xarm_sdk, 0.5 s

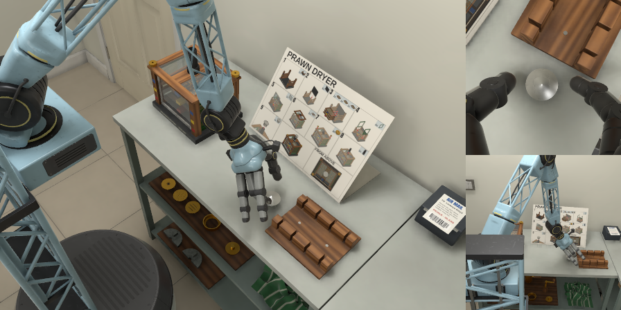R 483 -450 83, 21 -49 -84, -92 -40 0, 68, tips 0 -47 175, 30 124 157, 0 44 178, -30 122 159. Camera -138 -921 1066, 47 48 -74, 71 -71 0
arm.set_servo_cartesian([483.5, -450.0, 82.8, -180.0, -32.6, -66.6])
arm.set_gripper_position(379)
arm.move_thumb(0.0, -46.8, 175.3)
arm.move_index(30.3, 124.4, 157.2)
arm.move_middle(0.0, 44.3, 178.0)
arm.move_ring(-30.3, 122.4, 159.1)

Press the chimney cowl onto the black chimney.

arm.set_servo_cartesian([485.2, -449.0, 45.8, -180.0, -32.6, -66.6])
arm.set_gripper_position(382)
arm.move_thumb(0.0, -47.2, 175.3)
arm.move_index(30.3, 123.6, 157.5)
arm.move_middle(0.0, 44.6, 178.0)
arm.move_ring(-30.3, 125.6, 156.1)
